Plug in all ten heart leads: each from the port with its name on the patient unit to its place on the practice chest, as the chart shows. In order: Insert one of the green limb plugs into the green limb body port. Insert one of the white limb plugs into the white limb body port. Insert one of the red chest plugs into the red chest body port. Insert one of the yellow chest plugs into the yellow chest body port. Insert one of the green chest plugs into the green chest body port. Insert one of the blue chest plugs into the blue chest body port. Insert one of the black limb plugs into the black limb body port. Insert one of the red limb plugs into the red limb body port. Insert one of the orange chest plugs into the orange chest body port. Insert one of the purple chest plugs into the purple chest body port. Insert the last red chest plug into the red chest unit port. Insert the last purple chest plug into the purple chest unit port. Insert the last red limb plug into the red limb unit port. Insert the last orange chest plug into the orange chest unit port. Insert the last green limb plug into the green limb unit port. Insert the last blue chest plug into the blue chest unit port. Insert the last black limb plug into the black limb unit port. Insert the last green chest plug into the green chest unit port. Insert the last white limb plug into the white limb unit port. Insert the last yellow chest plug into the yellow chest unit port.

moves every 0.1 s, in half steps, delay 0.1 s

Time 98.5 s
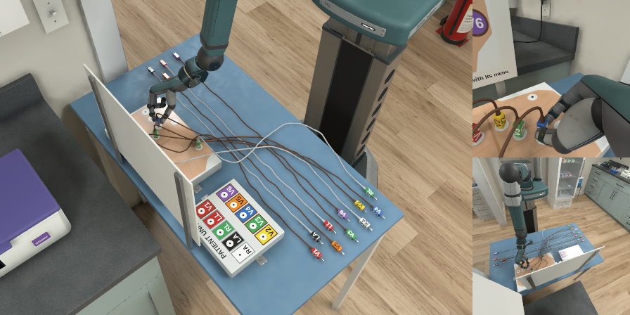C556 R451780474479578441405497530001t517535624i517558625m507545563e514657509

R500504500t503530486i505472486m500500501
R500508500t504535482i507467481
R502512501t504536481i507466480
R503514499
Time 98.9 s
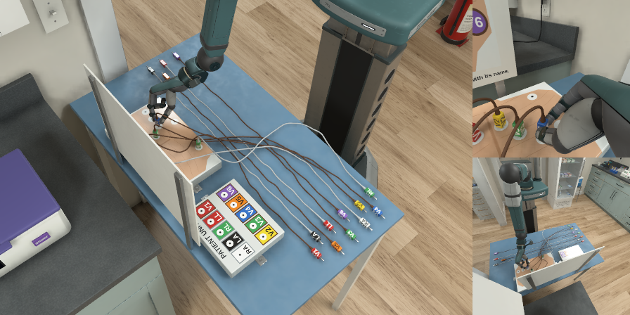C556 R451780475479578441405497530000t517536623i516557624m507545563e514658509

R503514499m500500499
R503514499
R503518499
R504520498
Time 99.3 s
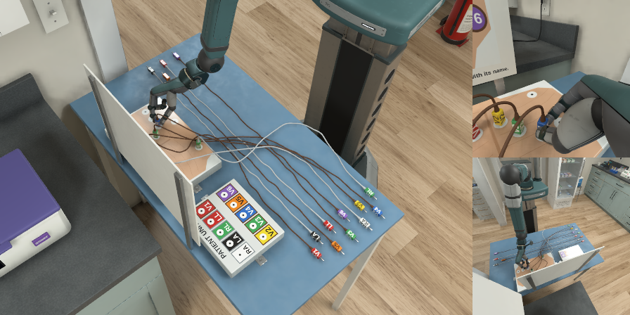C556 R451782475479578441405496530000t518537623i517558625m507545563e514660509

R504522498
R504518498
hold
hold
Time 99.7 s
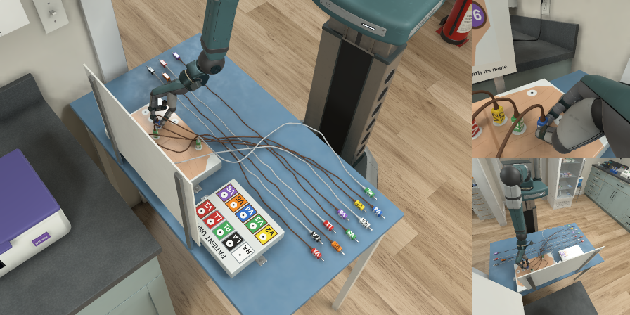C556 R451783475478578441405496530000t518537623i517558625m507545562e513661508

R503508499t500520492i503479491
R503500499t500502499i500498499
R504498498t500498500i499502500
R502498497t499496500i497503500
hold
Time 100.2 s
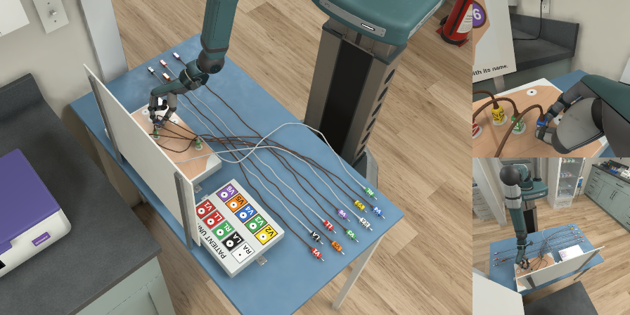C556 R452783475479578441405497530001t518536623i518561625m507545562e514660508

R502496501
R504478509
R511456521500502500500i499499499
R523428528500504500500
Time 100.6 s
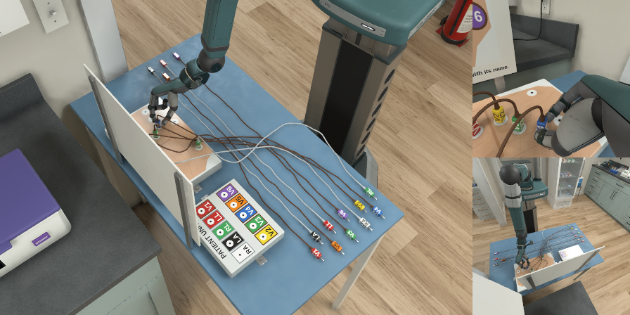C556 R452779476479579442405497530006t518533623i517563625m507545562e515655510

R536410530502502501500t500498500m500499503
R535410535515492506500t499497501i500501501m500499506
R527422541529482510500t498496501i499503501m500499504
R509452547541474513500m499500507
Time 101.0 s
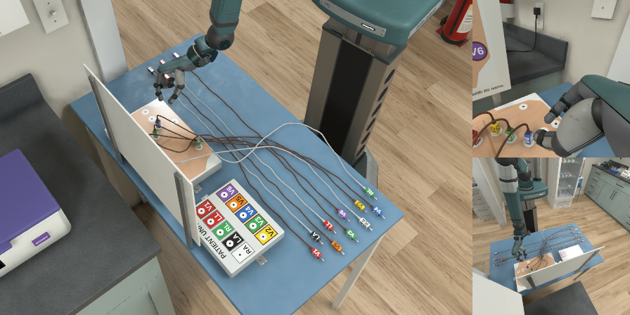C556 R459763483478581445404493529006t517532623i516562625m507544565e520640514

R491480550551468516500
R482498550554466518500
R479506551555466516500m500500502
R479512551556464515500m500500502
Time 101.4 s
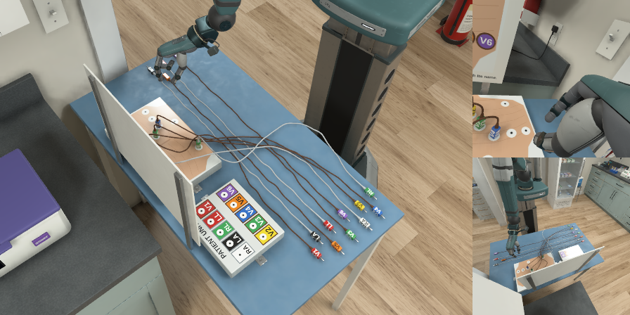C556 R458758494477593471403476502010t516529624i515565626m506543571e523632520

R479516551556464515500m500500502
R478520552556466515500m500500502
R479524555556466515500
R481530556557466513500
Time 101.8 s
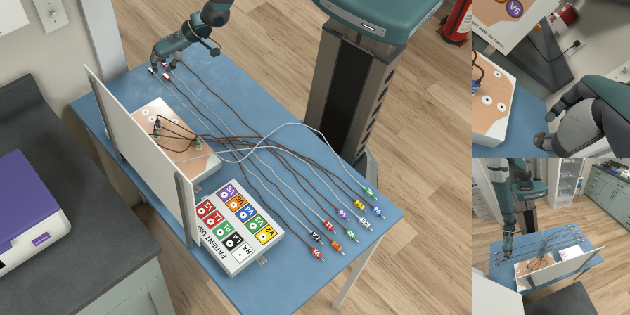C556 R453761507469595505411472465010t516529624i515565626m506543573e521635523

R480536558557466513500
R476546560558468511500
R475560562555470509500
R474578556547476507500
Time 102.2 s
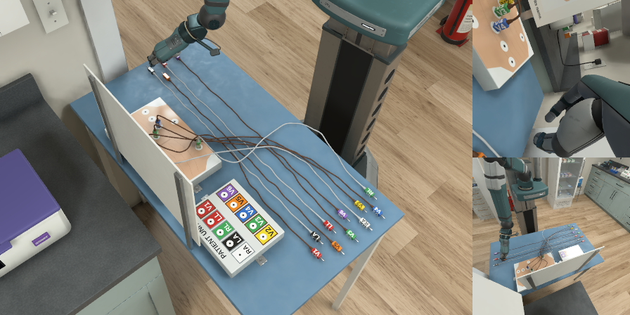C556 R448769520455582534426487434010t516529624i515565626m506543574e516642527

R472586548535484504500
R476574537523490504500
R484552523514494504500
R494526510
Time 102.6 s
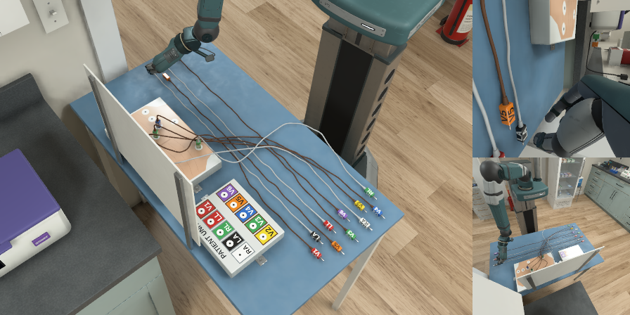C556 R441785531446569549436504423010t516529624i515565626m506543574e508660531

hold
R500500500501500498500
hold
R500500500500500500500
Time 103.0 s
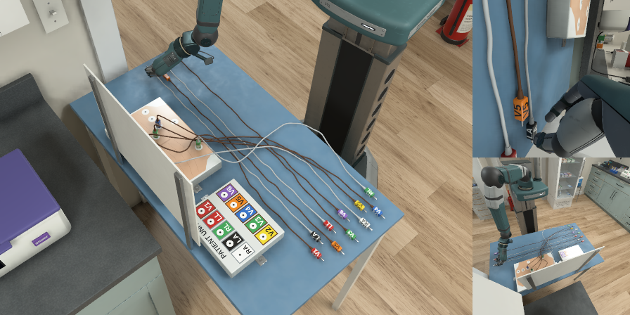C556 R441789533445567550437506423010t516529624i515565626m506543574e508663532

R500502500i500498500
R497512505502500504500i500499500
R494522510503498506500i500498500
R494522510502500504500t499501500i500499500
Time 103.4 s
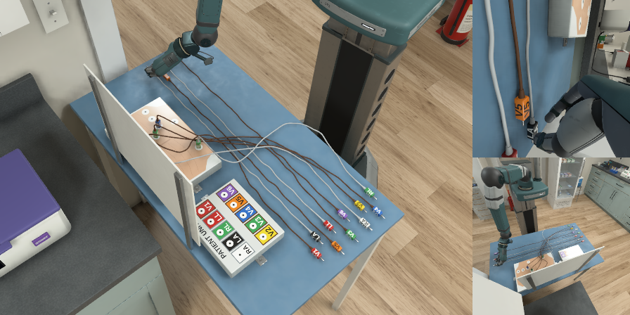C556 R440790533444566551437506423010t516529624i515564626m506543574e507665532

R494516506t499504500i500495500
R498510503
Rt500504500i501495500
Rt500504500
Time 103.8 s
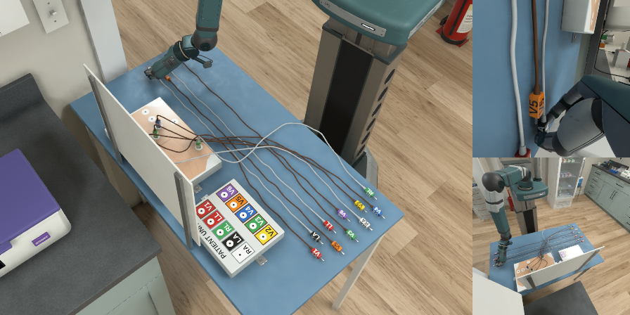C556 R439793535444565551437506423006t515532624i515561626m506543574e506669533

Rt501500500i500497499
Rt501505498i501492497m500500499
Rt501509497i502488496m500500497
Rt500508498i501492498
